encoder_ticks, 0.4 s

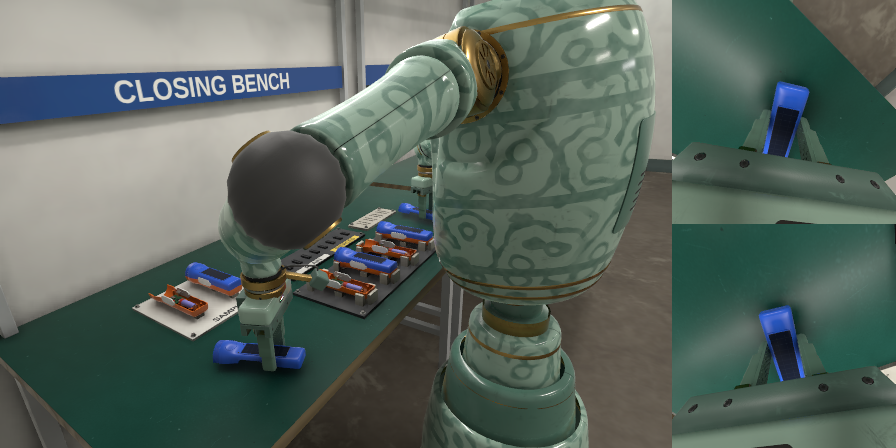R joints 72 74 -102 116 85 -71 82, 353 -363 26, 1 1 -100, 23 97 1, 37. L joints -10 80 -21 123 80 -76 87, 287 398 25, 1 -1 -100, -42 91 -1, 37. Torso joints 318. Base. Camera -137 771 452, 56 -75 -35, -81 -58 -5
2868,2890,893,3367,3015,1235,2982,37,1938,2960,1813,3453,2958,1181,3038,37,318,0,0,2048

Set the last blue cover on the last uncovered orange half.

2956,2882,897,3490,3097,1098,3095,31,2025,2941,1814,3556,3043,1013,3121,31,319,0,0,2048
